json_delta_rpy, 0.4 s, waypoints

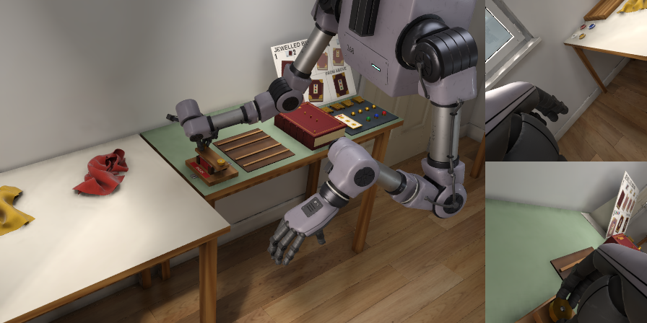R 365 -477 77, -4 -5 -100, -72 -69 6, 17, tips 9 30 123, 22 63 125, 5 62 124, -12 43 56, -28 40 51. L 370 290 272, 0 0 -100, -100 0 0, 96, tips 15 12 123, 26 -105 124, 5 -106 125, -16 -106 122, -40 -102 103. Base. Camera 796 1020 1039, -30 -78 -55, -94 34 4

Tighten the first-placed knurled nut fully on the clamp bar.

{"right": {"position": {"x": 1.2, "y": -0.7, "z": 0.0}, "rotation": {"roll": 0.1, "pitch": 0.1, "yaw": -2.8}, "grip": 0.02, "thumb": {"thumb_x": 15.4, "thumb_y": 25.2, "thumb_z": -9.0}, "index": {"index_x": -1.0, "index_y": -13.2, "index_z": -5.0}, "middle": {"middle_x": 0.0, "middle_y": -11.1, "middle_z": -5.0}, "ring": {"ring_x": 0.2, "ring_y": -0.8, "ring_z": 0.6}, "little": {"little_x": 0.3, "little_y": -0.4, "little_z": 0.2}}, "left": {"position": {"x": 0.1, "y": 0.0, "z": 0.1}, "thumb": {"thumb_x": 0.0, "thumb_y": -0.1, "thumb_z": 0.0}}, "base": {"forward": 0.0, "left": 0.1, "turn_left": 0.0}}
